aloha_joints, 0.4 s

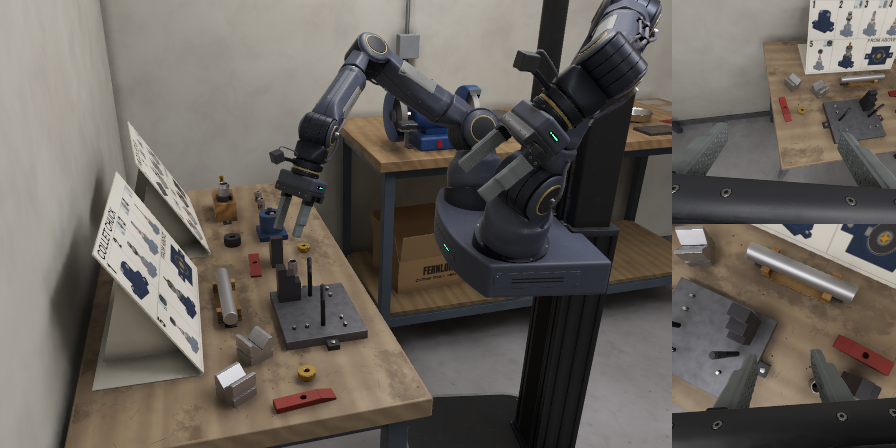R joints -8 57 35 86 117 -45 29, 545 92 1001, 32 27 -91, 66 -75 0, 52. L joints 29 -23 -31 98 24 66 106, 261 515 1261, 73 -2 -68, -2 -100 1, 110. Torso joints 582. Base. Camera 510 1313 1542, -5 -91 -40, -100 6 0
[0.512, -0.400, -0.535, 1.716, 0.414, 1.153, 1.844, 1.00, -0.143, 0.987, 0.616, 1.494, 2.038, -0.788, 0.498, 0.47, 0.582, 0.000, 0.000, 0.000]

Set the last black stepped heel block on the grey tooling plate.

[0.509, -0.376, -0.563, 1.691, 0.428, 1.145, 1.828, 1.00, 0.115, 1.006, 0.793, 1.501, 2.125, -0.791, -0.033, 0.47, 0.582, 0.000, 0.000, 0.000]
